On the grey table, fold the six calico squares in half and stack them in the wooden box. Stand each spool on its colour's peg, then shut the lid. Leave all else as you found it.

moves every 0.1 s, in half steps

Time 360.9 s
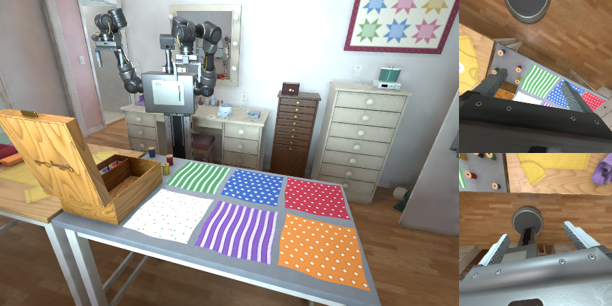C526 R340535585500600500400500503110e316480644 L448547559500600500600500497110e474486620

hold
E499510
E498535
E496568
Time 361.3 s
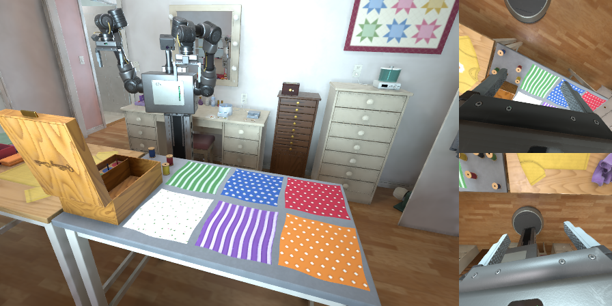C526 R340535585500600500400500503110e316480644 L448547559500600500600500497110e474486620

E495599
E494619
E494621
E494606
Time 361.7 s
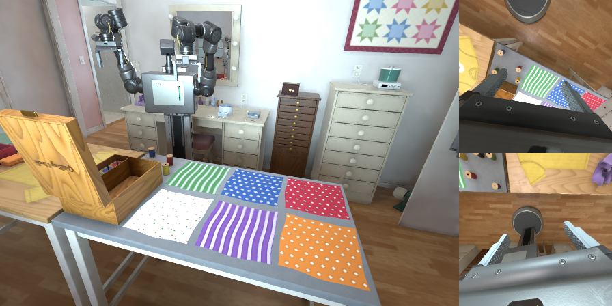C526 R340535585500600500400500503110e316480644 L448547559500600500600500497110e474486620

E496575
hold
hold
hold
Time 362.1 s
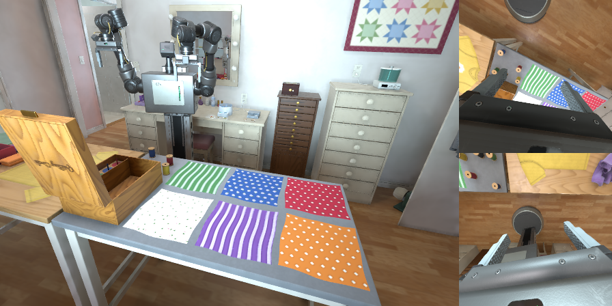C526 R340535585500600500400500503110e316480644 L448547559500600500600500497110e474486620

hold
hold
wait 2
R504510501500494500460 L497508504500506500460
R510522499500486500460e480506495 L493518507500514500460
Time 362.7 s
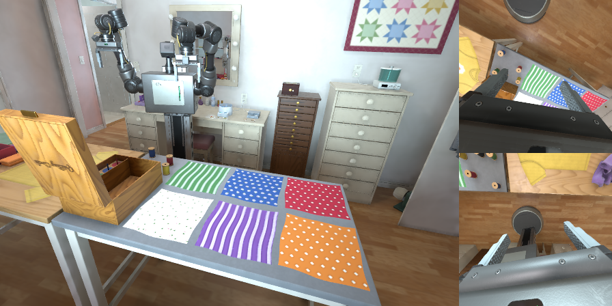C526 R340536585500600500400500500110e315480643 L448548560500600500600500495099e474486620

R516536498500476500460e471510490 L486528512500524500460
R520542499500470500460 L482536516500532500460
R524548499500466500460 L481540518500534500468
R524550499500464498466 L481542518500534500500
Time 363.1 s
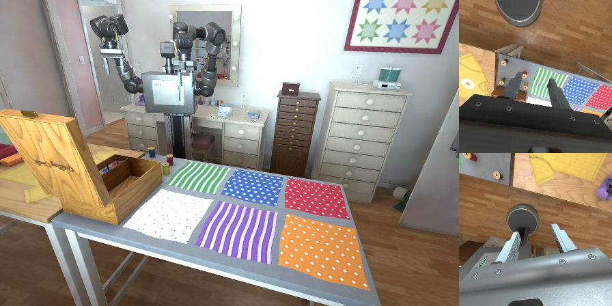C526 R345545584499600500402499479057e309482640 L444555563500600500597500474046e480488618

R525550497500464498500 L481542518500534500500
R523550497500466498500 L481540518500534502500
R524550499500466500500 L479540517500536502500
R524550499498466500500 L481542518500536500500e520520474
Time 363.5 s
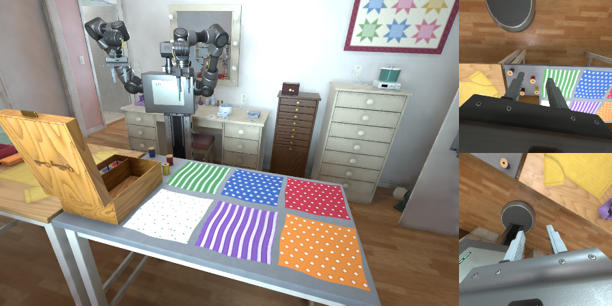C526 R349555584500600500410500456045e305486634 L440563566500600500587500451046e484490616

R524550499500466500500e482524457 L481542518500534500500
R522550499500466498500e483530449 L482540516502534500500
R523550497500466498500e488526454 L482540516502534500500
R522550499500464500500 L479542517500534500500
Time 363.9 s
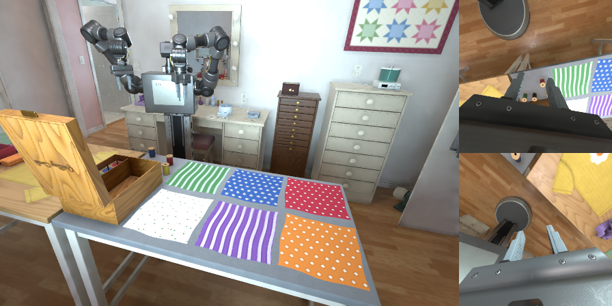C526 R354566584500600500423500436045e302491625 L437572569500600500573500432046e486493611

R524550499500464500500 L481542520500534500500
R526550500500466500500 L483540520500536500500
R525550497500466500500 L483540518500536502500
R522550499500466500500 L482542516500534502500
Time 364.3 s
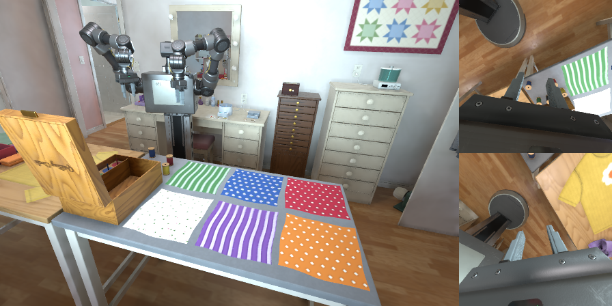C526 R359576583499600500441500419045e304494618 L433580573500600500554500416046e487496608

R522550499500466498500 L482542516500534500500
R522550499500466498500 L481540518500534500500
R522550499500466500500 L479540519500534500500e486508486
R524550499500466500500 L479542517502534500500
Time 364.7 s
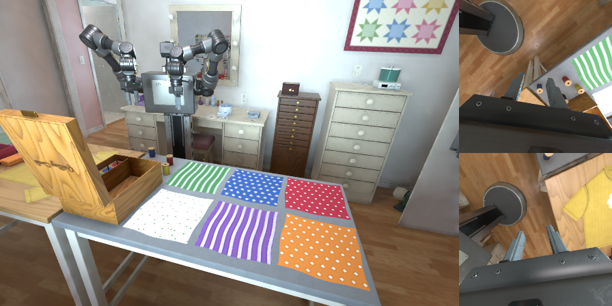C526 R363586583500600500461500408045e307498611 L429589576500600500533500406046e485498604

R525550497498466500500e524514471 L481542518500534500500
R525550497498464500500e524514471 L481542518500536500500
R524550499500464500500e525518469 L481540518500536500500
R522548499500466500500e525520467 L481540518500534500500
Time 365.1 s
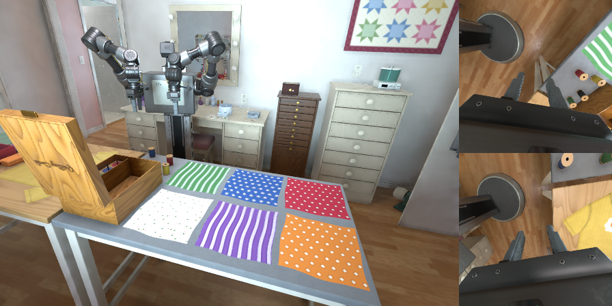C526 R368596583500600500485500401045e312501605 L425597580500600500509500400046e481501600

R518542499500472498500e520518473 L484534514500528502500
R514530500500480500500e515514480 L490524511500520500500
R508516501500490500500e507508491 L495512507
L497504504500504500500
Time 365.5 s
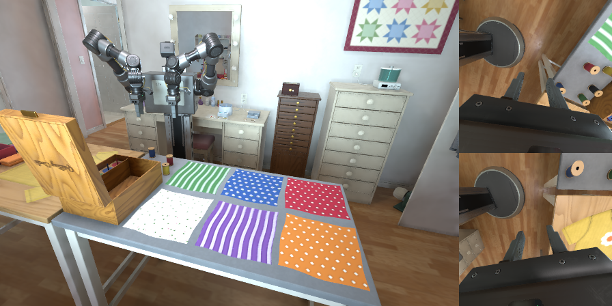C526 R371601583500600500497500400045e316504601 L423601581501600500497500400046e478503598

hold
hold
hold
E494492
E480472
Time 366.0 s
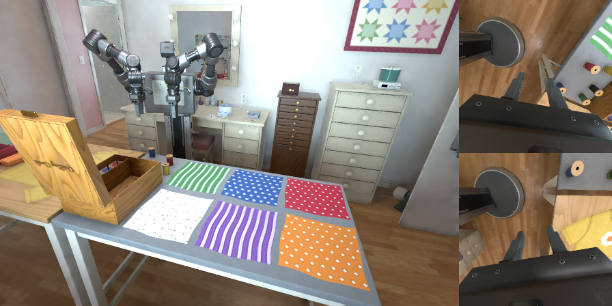C526 R371601583500600500497500400045e316504601 L423601581500600500497500400046e478503597

E465451
E460443
E469457
hold
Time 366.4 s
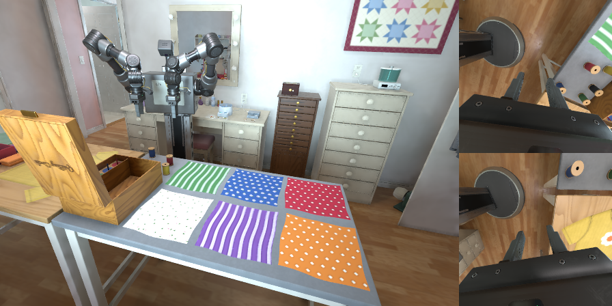C526 R371601583500600500497500400045e316504601 L423601581500600500497500400046e478503597

hold
hold
hold
hold
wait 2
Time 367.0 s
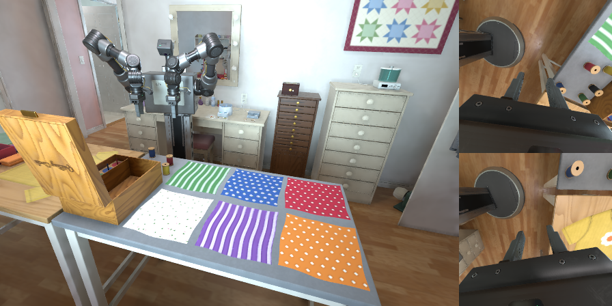C526 R371601583500600500497500400045e316504601 L423601581500600500497500400046e478503597

B500500505
B500500514
B500500526
R504500500500498500500 L504500500 B500500537
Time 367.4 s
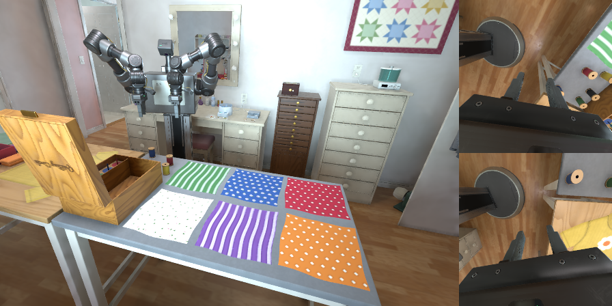C526 R376601581500600500502500400045e319504598 L428601583500600500503500400046e481503601

B500500548
B500500555
B500500563
B500500569
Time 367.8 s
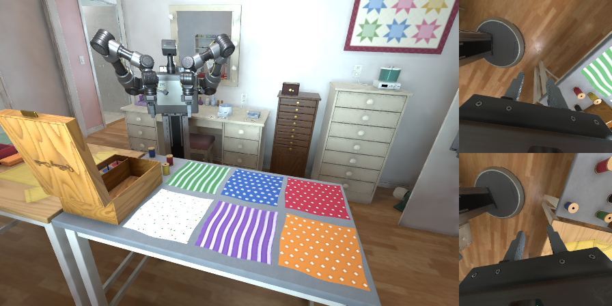C526 R394601579500600500521500402045e334504585 L446601589500600500520500402046e494503615

R502498500 L502500502 B500500573
B500500577
B500500577
B500500578
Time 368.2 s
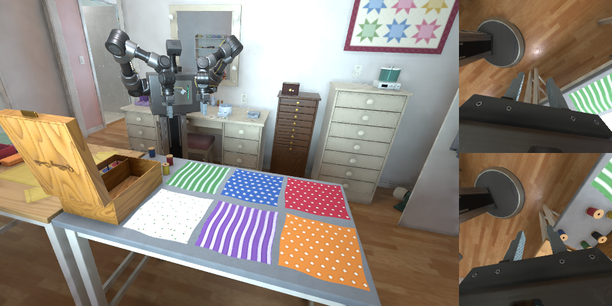C526 R419601580500600500543500410045e358504573 L466601603500600500542500409046e507503639

B500500576
B500500572
B500500567
B500500561
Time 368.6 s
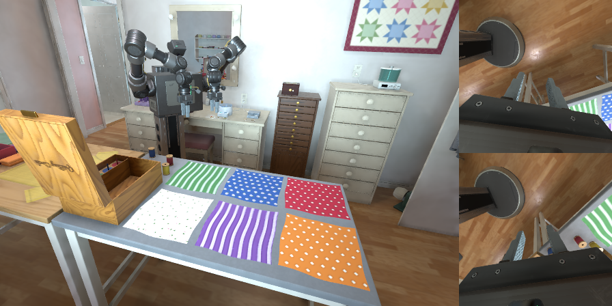C526 R440601587500600500561500421045e383504566 L482601619500600500561500421046e514503663

B500500553
B500500543
L498498499 B500500534
B500500522
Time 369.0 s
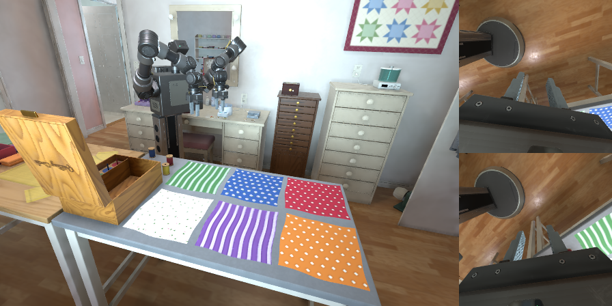C526 R452601593500600500570500429045e399504565 L489601630500600500570500429046e515503679

R496500499 L497500497 B500500511
L497500497 B502500503
B507500500
B514500499
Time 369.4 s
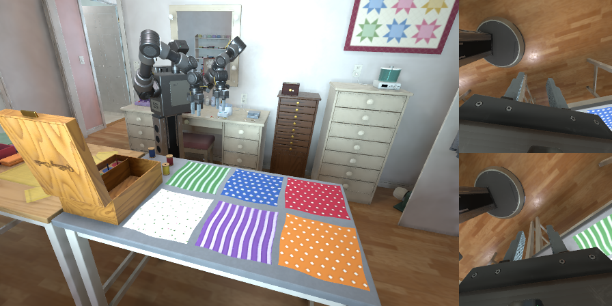C526 R453601592500600500571500430045e402504564 L490601629500600500571500429046e516503681

B521500499
B528500500
B535500500
B541500500
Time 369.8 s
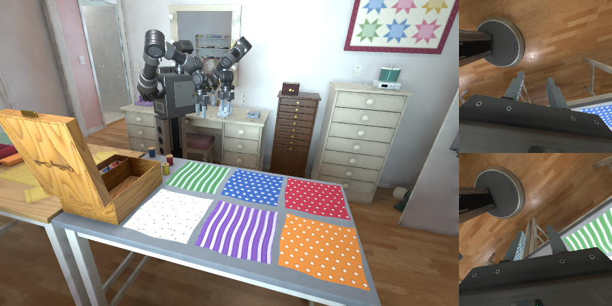C526 R463601582500600500571500430045e411504556 L500601620500600500571500429046e524503672

B546500500
B552500500
R501502499 B557500500
B560500500
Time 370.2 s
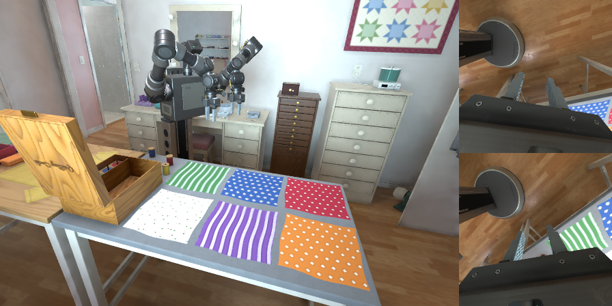C526 R480601566500600500571500430045e427504540 L517601603500600500571500429046e540503656

B564500500
B567500500
B570500501
B570500501
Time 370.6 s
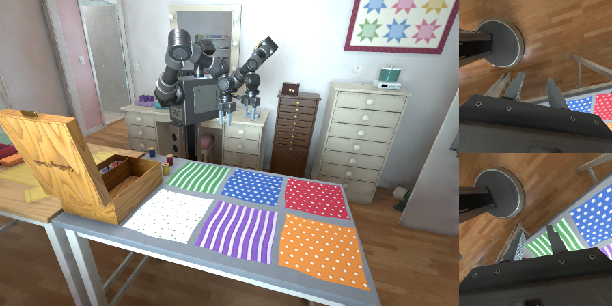C526 R501601545500600500571500430045e447504520 L538601582500600500571500430046e561503636

B572500500
B572500500
B571500500
B571500500
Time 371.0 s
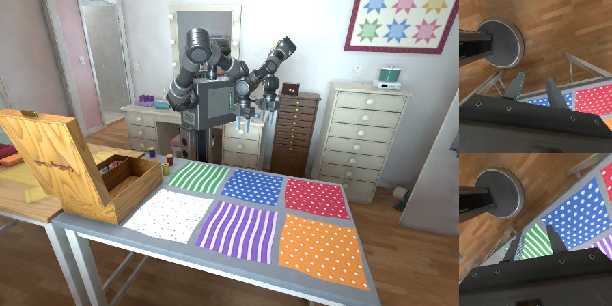C526 R523601523500600500571500430045e470504497 L560601560500600500571500430046e583503614

B568500500
B564500501
B560500501
B557500500
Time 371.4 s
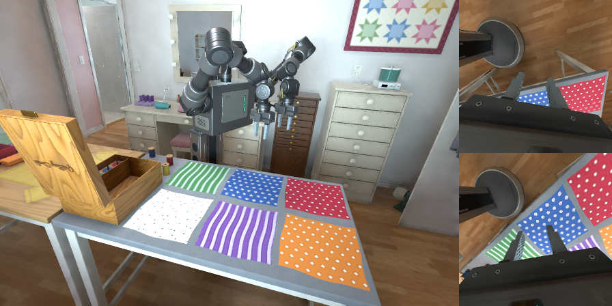C526 R543601503500600500571500430045e490504477 L580601540500600500571500430046e604503594

B551500500
B546500500
B541500500
B535500500
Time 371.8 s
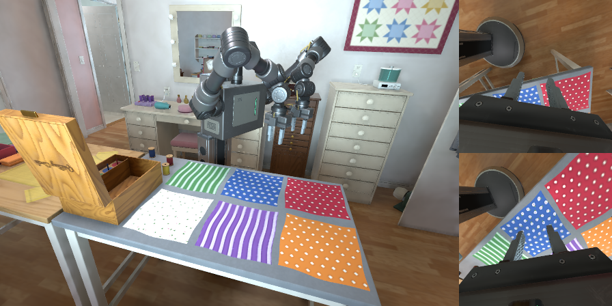C526 R557601489500600500571500430045e505504463 L594601526500600500571500430046e618503579

B529500500
B521500500
B514500500
B507500500
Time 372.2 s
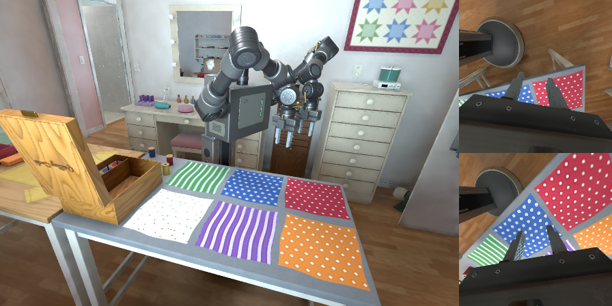C526 R563602483500600500571500430045e512504456 L600601520500600500571500430046e626503572

B502500498
B500500492
B500500484
B500500475
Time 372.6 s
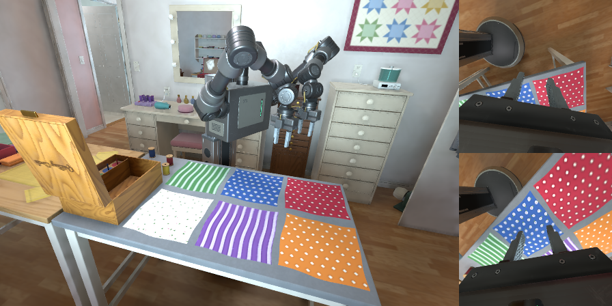C526 R560601482500600500569500428045e510504455 L599601518500600500569500427046e626503569

L498500496 B499500467
B499500460
R497498500500502500500 B500500453
R497498500 B500500447
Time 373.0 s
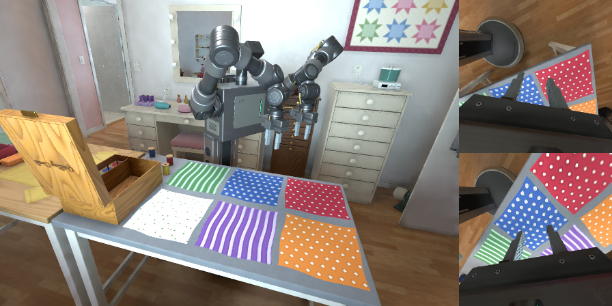C526 R548601476500600500558500419045e496504456 L590601507500600500559500419046e625503555

R498500499 B500500441
B500500436
L498500499 B500500431
B500500427
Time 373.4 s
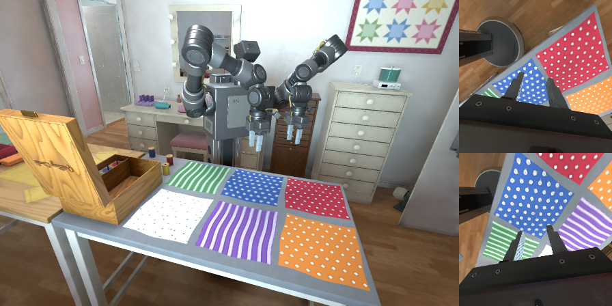C526 R528601470500600500541500409045e474504461 L576601492500600500541500409046e619503534

B500500422
B500500420
B500500420
B500500417
